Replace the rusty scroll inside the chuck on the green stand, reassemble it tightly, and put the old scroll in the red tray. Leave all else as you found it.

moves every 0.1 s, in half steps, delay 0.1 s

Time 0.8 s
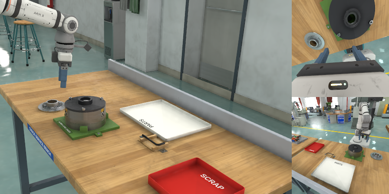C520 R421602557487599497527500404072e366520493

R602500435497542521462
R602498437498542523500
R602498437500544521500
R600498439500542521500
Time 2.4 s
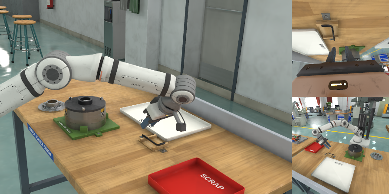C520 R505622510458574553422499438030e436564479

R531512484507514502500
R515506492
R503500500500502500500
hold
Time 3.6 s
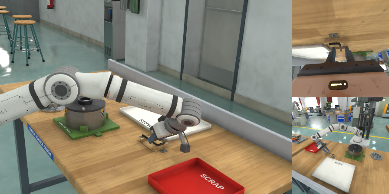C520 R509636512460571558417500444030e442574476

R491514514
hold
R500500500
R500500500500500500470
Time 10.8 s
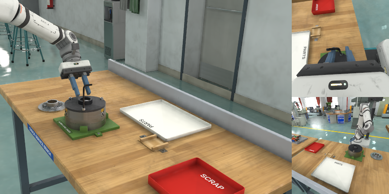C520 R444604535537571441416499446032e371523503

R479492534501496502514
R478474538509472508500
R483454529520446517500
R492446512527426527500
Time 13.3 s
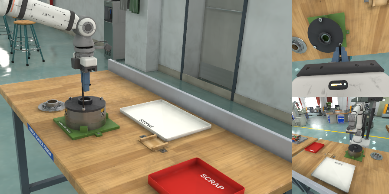C520 R445600538500600500554501416005e369520488

R498500504499460498500
R495500507499418498500
R492500507499400498500
R493500504500406500500
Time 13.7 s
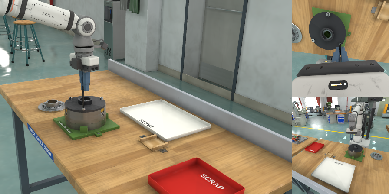C520 R445600539500600500581500441005e369520489

R496500501500440500500
R498500501498476501500
R500500500
R500500500500500500500
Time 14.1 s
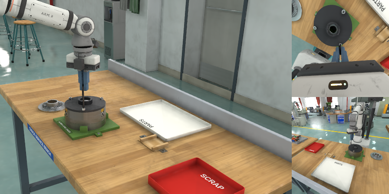C520 R444600539500600500596500473005e369520489

R499500498502500499540
hold
hold
hold
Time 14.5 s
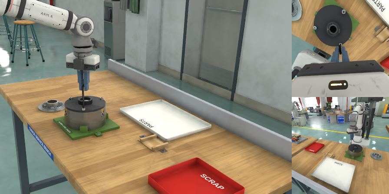C520 R444600539500600500596500473013e368520488

hold
hold
hold
hold
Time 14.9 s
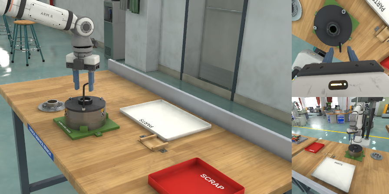C520 R444600539500600500596500473045e368520488

R498500504500500500521
R481498524
R462498544
R456498544500506500500
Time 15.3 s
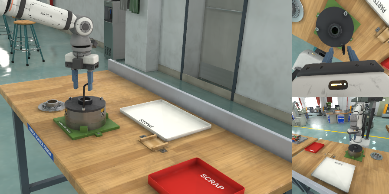C520 R441600542500600500596500473050e368520489

R460500527500514500500
R459500504500518500500
R453498488501522502500
R460498466501522502500
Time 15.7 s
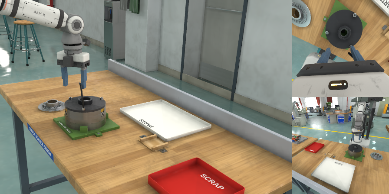C520 R432600546501600500593499464066e364519488

R478498450500524500500
R504500446500524500500
R526500456500524500500
R547500478498522501500
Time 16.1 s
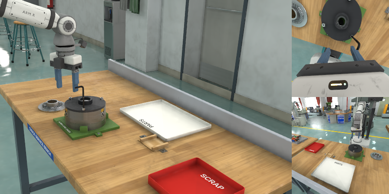C520 R429600537500600500586500449066e358518482

R559500501498522501500
R559500528500522500500
R549500547500524500500
R527498561500524500500
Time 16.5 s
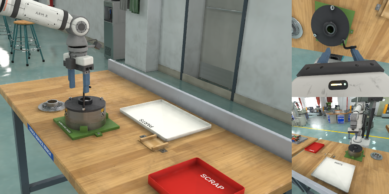C520 R441600539500600500576500435066e365519486

R504498563502522499500
R476498548502522499500
R457498530502522499500
R449500502500522500500
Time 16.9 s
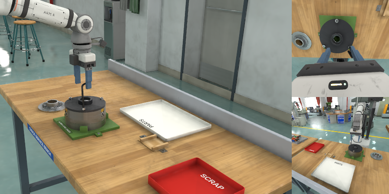C520 R440600550500600500564500423066e370521492

R450500480500522500500
R467498460500524500500
R486498451500524500500
R516500451500524500500
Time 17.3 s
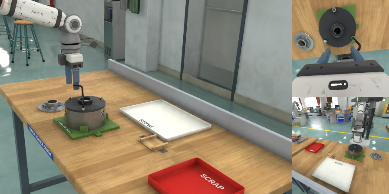C520 R431599545500600500550500414066e363519487

R541500462500522500500
R561500484500522500500
R566500506500524500500
R560500530500524500500
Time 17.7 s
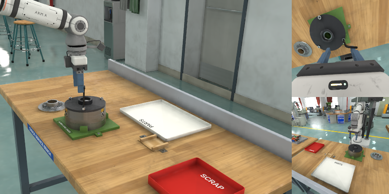C520 R440599539500600500535500406066e365519486

R545498546500522500500
R518498554500522500500
R492498552500522500500
R466498537500522500500
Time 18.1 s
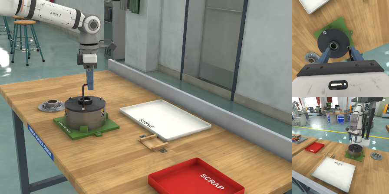C520 R448599548500600500519500402066e374522493

R451500519500524500500
R447500494502524499500
R455498473502522499500
R476498454500522500500
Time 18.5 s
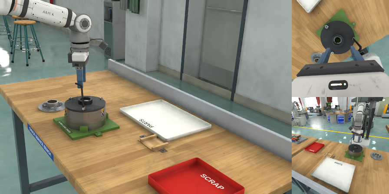C520 R438599551500600500502500400066e370521493

R502498445500524500500
R533500450500524500500
R554500461500522500500
R566500485498522501500
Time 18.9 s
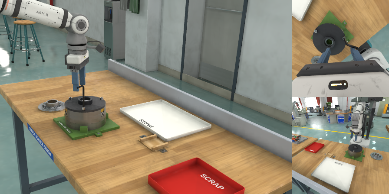C520 R441599541501600500485500401066e366519488

R566500506500524500500
R552500529500524500500
R533500543500522500500
R502498551500522500500
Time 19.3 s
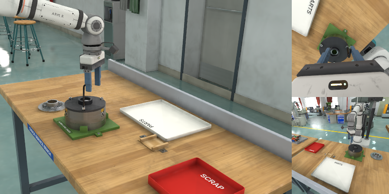C520 R453599543500600500469500405066e375522492

R478498548500522500500
R458498531502522499500
R448500511502524499500
R450498483500524500500
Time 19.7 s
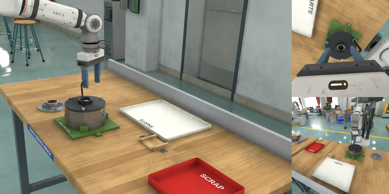C520 R447599551500600500454500411066e376523496

R464498462500522500500
R491498444500522500500
R514500440500524500500
R539500447500524500500
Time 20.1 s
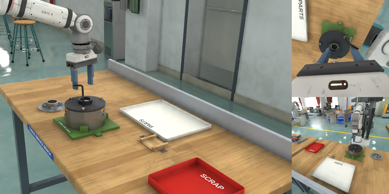C520 R442599543500600500440500420066e369520490

R555500460500522500500
R557500480498520501500
R539500495500516500500
R486500496
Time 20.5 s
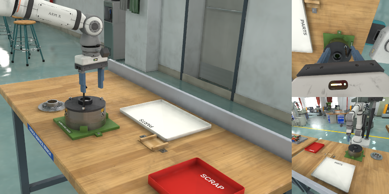C520 R453599536500600500428500431066e373521490

R440498486
R444496488
hold
R500502500498502501500
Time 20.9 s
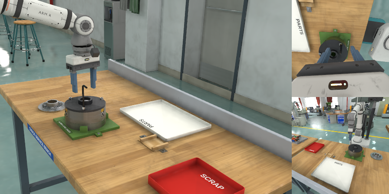C520 R445598534501600500427501432066e367519487

R500500500498502501460
R499498498500500500460
R500500500500498500460
R500500500500500500460
